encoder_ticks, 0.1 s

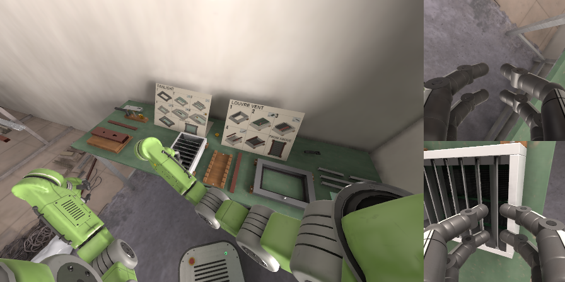R joints -43 27 19 66 110 132 16, 547 112 106, 34 -19 -92, -81 44 -39, 13, tips 19 -14 147, 18 14 147, -18 14 147, -18 -14 146. L joints 41 -16 58 81 138 123 -75, 439 502 129, 30 25 -92, 94 11 34, 13, tips 18 14 147, 18 -14 147, -18 -14 146, -18 15 146. Torso joints 755. Base. Camera 110 -11 748, 64 -12 -76, -18 -98 0
1558,2358,2269,2804,3295,3546,2231,13,19,-14,147,18,14,147,-18,14,147,-18,-14,146,2509,1867,2703,2970,3613,3452,1198,13,18,14,147,18,-14,147,-18,-14,146,-18,15,146,755,0,0,2048

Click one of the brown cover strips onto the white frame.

1577,2309,2302,2855,3311,3557,2169,24,19,-22,147,18,22,147,-18,22,147,-18,-23,146,2509,1866,2704,2971,3612,3453,1198,12,18,14,146,18,-14,147,-18,-14,146,-18,15,146,755,0,0,2048
